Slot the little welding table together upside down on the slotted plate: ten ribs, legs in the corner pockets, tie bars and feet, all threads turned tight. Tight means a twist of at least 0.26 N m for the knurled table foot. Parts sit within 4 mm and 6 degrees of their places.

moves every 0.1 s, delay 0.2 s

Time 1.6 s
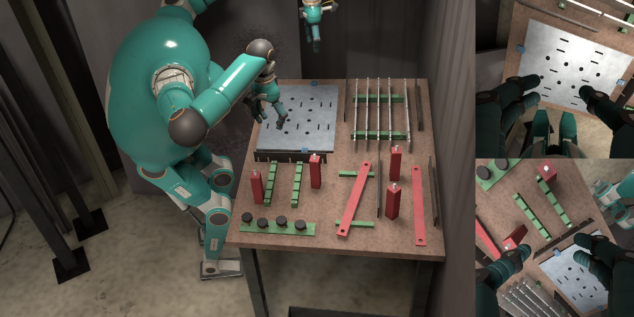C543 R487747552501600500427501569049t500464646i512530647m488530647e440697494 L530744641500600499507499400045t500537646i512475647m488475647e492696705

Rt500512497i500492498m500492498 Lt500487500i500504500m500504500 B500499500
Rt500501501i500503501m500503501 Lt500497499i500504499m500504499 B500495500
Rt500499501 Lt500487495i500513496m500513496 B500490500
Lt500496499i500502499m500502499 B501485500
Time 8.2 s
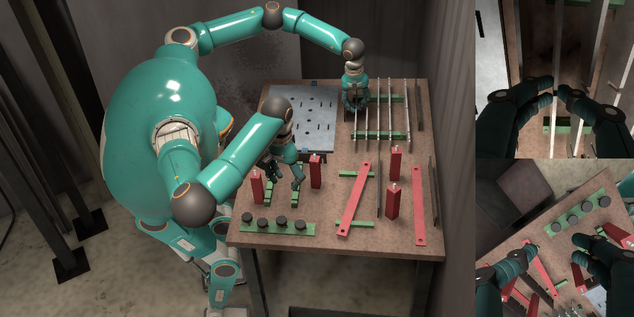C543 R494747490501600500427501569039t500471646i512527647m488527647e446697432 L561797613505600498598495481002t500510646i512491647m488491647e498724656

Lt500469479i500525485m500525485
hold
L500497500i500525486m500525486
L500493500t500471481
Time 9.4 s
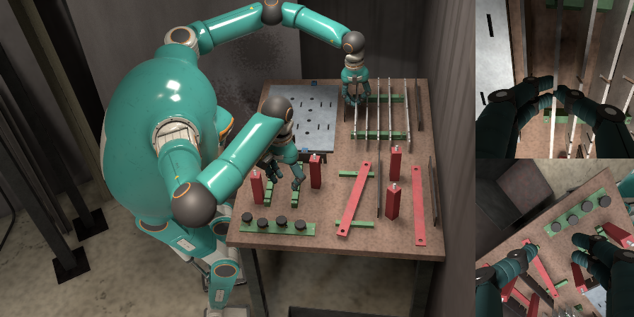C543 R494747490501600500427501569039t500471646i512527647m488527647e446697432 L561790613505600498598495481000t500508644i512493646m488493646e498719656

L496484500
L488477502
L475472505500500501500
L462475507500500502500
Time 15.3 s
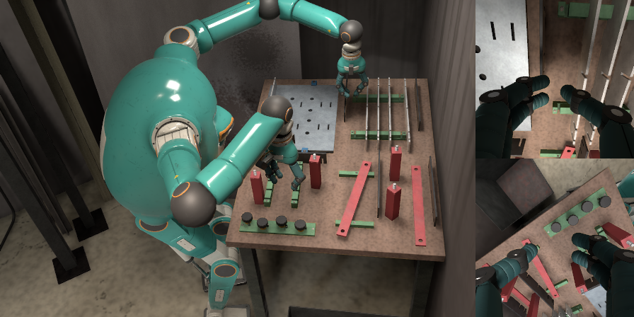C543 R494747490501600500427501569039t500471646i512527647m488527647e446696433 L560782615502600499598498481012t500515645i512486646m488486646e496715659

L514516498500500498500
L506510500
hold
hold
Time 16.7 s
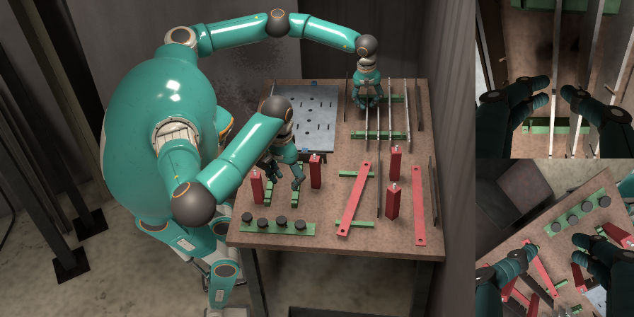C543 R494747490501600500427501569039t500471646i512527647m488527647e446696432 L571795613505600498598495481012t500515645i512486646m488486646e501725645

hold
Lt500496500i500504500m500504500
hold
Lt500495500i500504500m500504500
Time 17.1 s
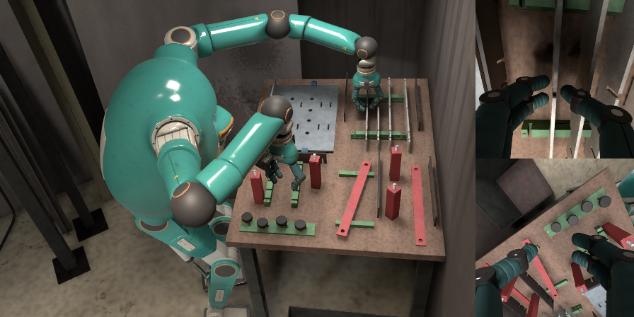C543 R494747490501600500427501569039t500471646i512527647m488527647e446696432 L571797613505600498598495481012t500515645i512486646m488486646e501726645

Lt500495500i500505500m500505500
Lt500495500
Lt500499500i500501500m500501500
Lt500488494i500509496m500509496
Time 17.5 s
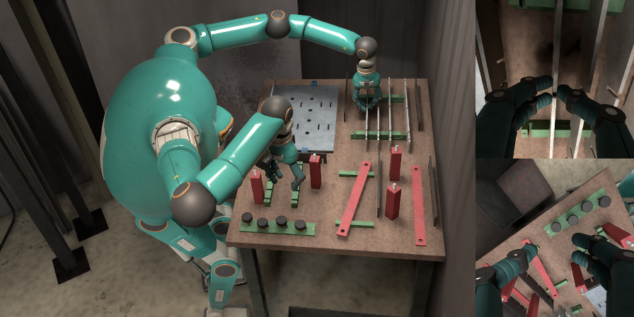C543 R494747490501600500427501569039t500471646i512527647m488527647e446696432 L571797613505600498598495481002t500510646i512491647m488491647e501726645

Lt500476485i500519490m500519490
Lt500469478i500525485m500525485
L500496499t500470480i500524486
L500491499i500525486m500525486
L501482500
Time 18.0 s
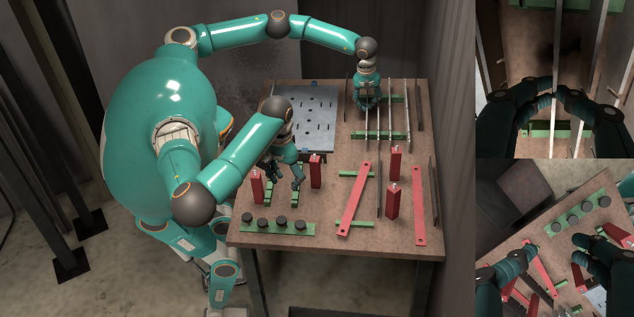C543 R494747490501600500427501569039t500471646i512527647m488527647e446697432 L571797613504600498598495481000t500507644i512492646m488492646e501726645

L500478500
L500482499499500499500
hold
hold
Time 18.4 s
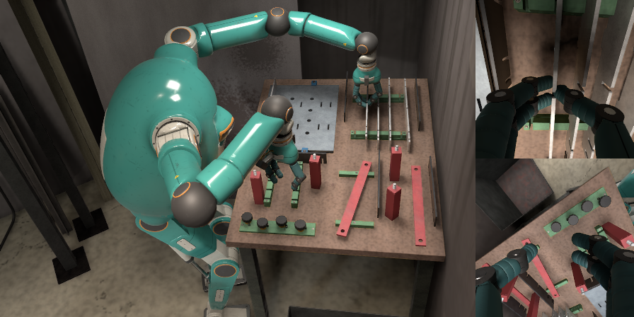C543 R494747490501600500427501569039t500471646i512527647m488527647e446697432 L571791613505600498598495481000t500507644i512492646m488492646e501723646

hold
L495490501
L489482502500500501500
L477477504e491481524
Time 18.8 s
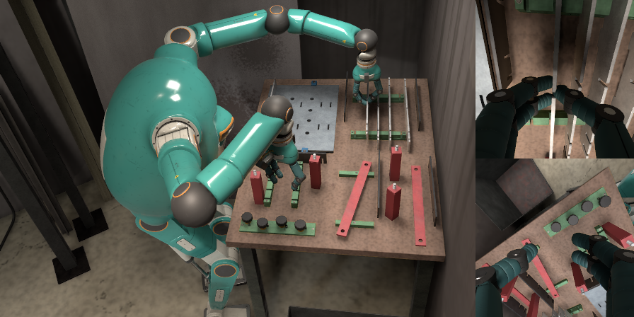C543 R494747490501600500427501569039t500471646i512527647m488527647e446697432 L571790613505600498598495481000t500507644i512492646m488492646e501723647

L464480506501500501500e485479534
L455483508501500502500e479480539
L451488509
L449491509500500502500
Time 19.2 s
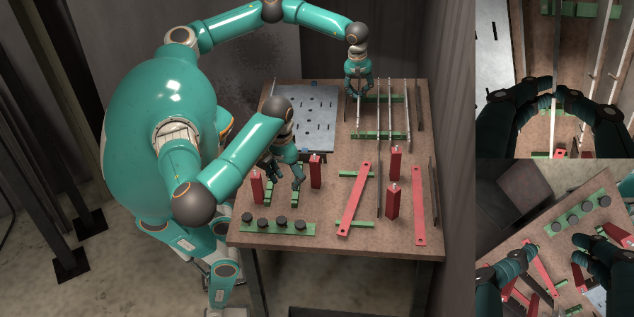C543 R494747490501600500427501569039t500471646i512527647m488527647e446696432 L561782615504600499598496481000t500507644i512492646m488492646e497715657

L449493509500500502500
L448496509500500502500
L448498509500500502500
L448501509500500503500
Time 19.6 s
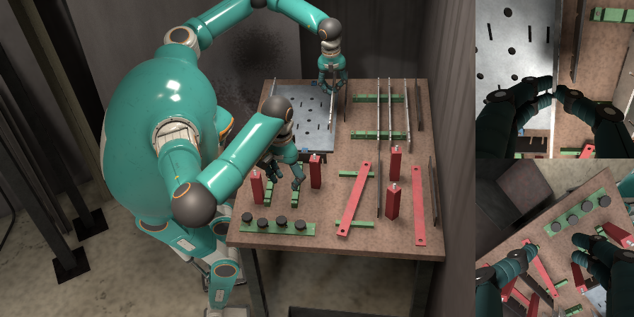C543 R494747490501600500427501569039t500471646i512527647m488527647e446697432 L540779620502600499598498481000t500507644i512492646m488492646e487710673

L449504509e474493521
L449508508500500502500
L450510508500501502500
L456516508500501503500
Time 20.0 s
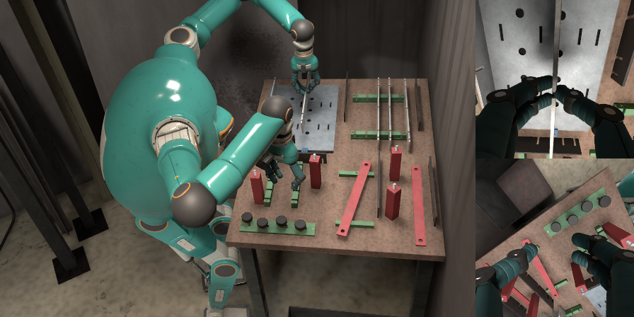C543 R494747490501600500427501569039t500471646i512527647m488527647e446697432 L517780625499600500598501481000t500507644i512492646m488492646e475707685

L465519507
L476519504500500502500
L488515501
L496508500
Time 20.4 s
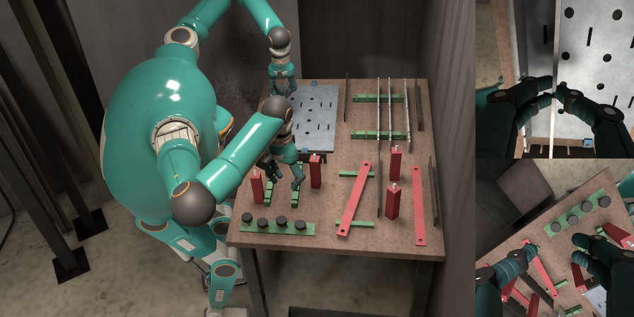C543 R494747490501600500427501569039t500471646i512527647m488527647e446696433 L498788629497600500598503480000t500507644i512492646m488492646e466709692

hold
hold
hold
L500499500500500501500
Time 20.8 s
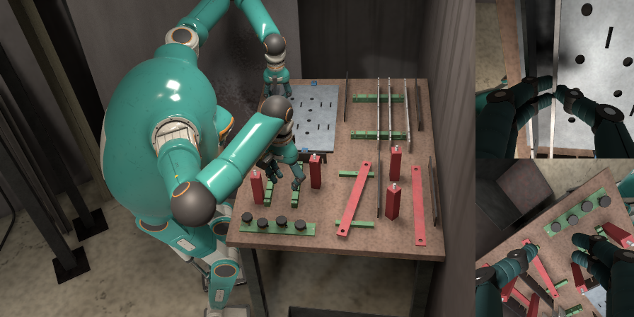C543 R494747490501600500427501569039t500471646i512527647m488527647e446696433 L495792629496600500598504480000t500507644i512492646m488492646e466711693

L501502500
L500504500500500501500
L500504500
L500503500
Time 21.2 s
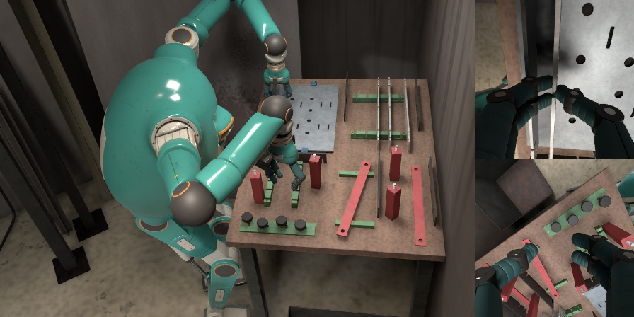C543 R494747490501600500427501569039t500471646i512527647m488527647e446696433 L495793629495600500598505480000t500507644i512492646m488492646e466711692

L500503500
L500504500
L500503500
hold
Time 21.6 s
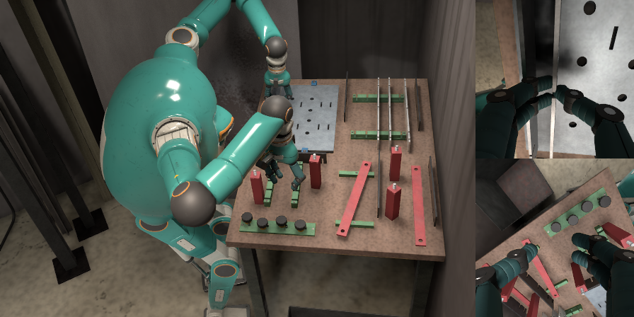C543 R494747490501600500427501569039t500471646i512527647m488527647e446696433 L495795629494600500598505480000t500507644i512492646m488492646e467713692

hold
L500501500t500483491i500515493m500515493
L500502500t500498499i500502499m500502499e502498498
Lt500501500i500499500m500499500
L500501500t500502500i500498500m500498500
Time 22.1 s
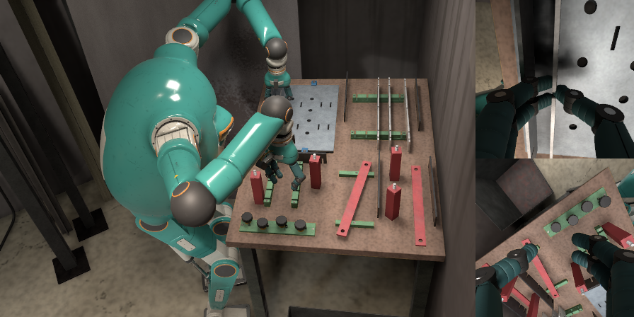C543 R494747490501600500427501569039t500471646i512527647m488527647e446696433 L495797629495600500598505480000t500507644i512492646m488492646e467713692

L499500500t500503500i500497500m500497500
L499497500t500503500i500497500m500497500
L500492500t500503500
L500486500
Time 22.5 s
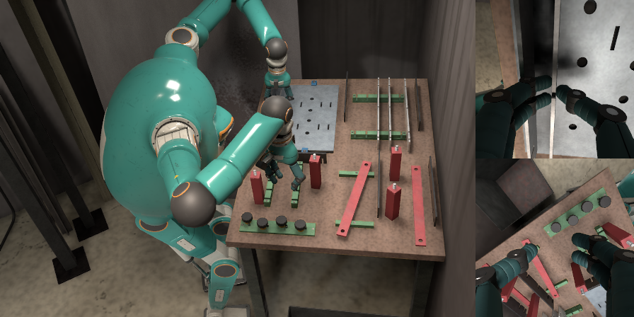C543 R494747490501600500427501569039t500471646i512527647m488527647e446696432 L495797629495600500598505480003t500510645i512489646m488490646e467712692

L500481500t500502500i500499500m500499500
L500478500t500502501i500499500m500499500
L500481500t500502501m500499500
L500486500
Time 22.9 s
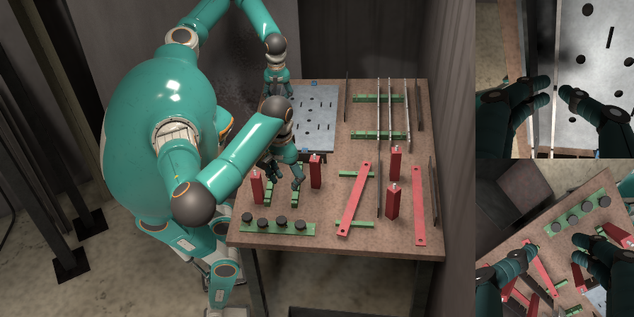C543 R494747490501600500427501569039t500471646i512527647m488527647e446696432 L495791629495600500598505480009t500513645i512487646m488487646e466710692

L501492500m500499500
hold
L500500500
hold
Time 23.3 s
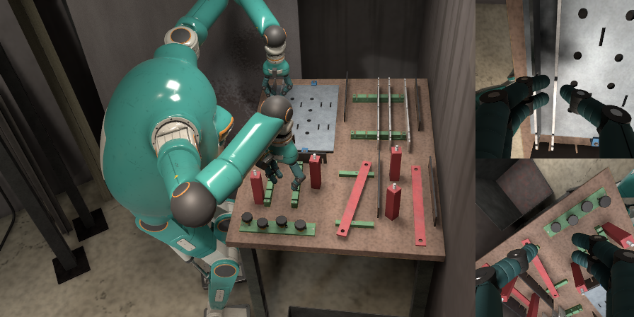C543 R494747490501600500427501569039t500471646i512527647m488527647e446696432 L495785629495600500598505480012t500515645i512486646m488486646e464707693

hold
Lt500501500 B499502493
B498504481
B498507467
B497509455
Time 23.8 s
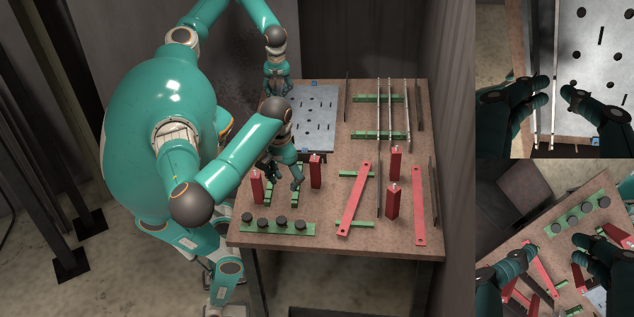C543 R493747489501600500428501570039t500471646i512527647m488527647e445696433 L496785628494600500597505478012t500515645i512486646m488486646e465707693

B496512445
B495514437
B494515431
B494515426
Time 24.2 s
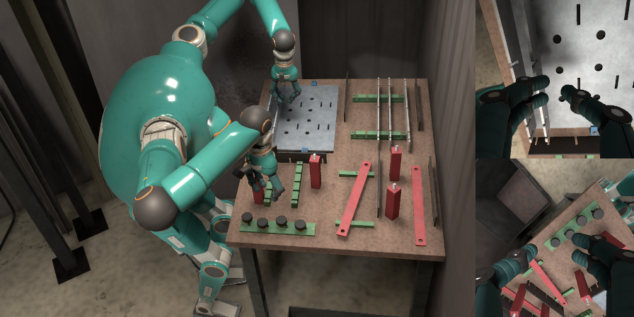C543 R479747483501600500439501580039t500471646i512527647m488527647e427696433 L502785620494600501593506464013t500516645i512486646m488486646e479707688

B495515425
B495515427
B495514432
B495513438
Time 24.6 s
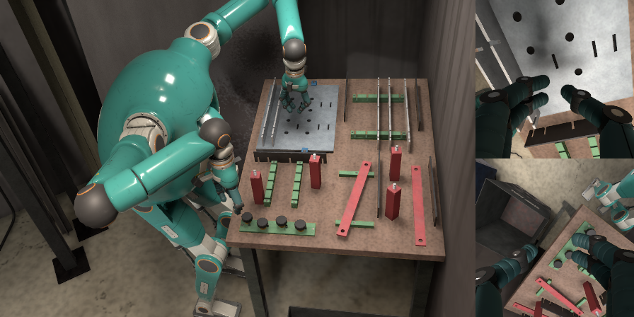C543 R456747476501600500459501591039t500471646i512527647m488527647e394697439 L509785604495600502583505444013t500516645i512486646m488486646e502707677

B496512447
B497509458
B498506469
B499503482
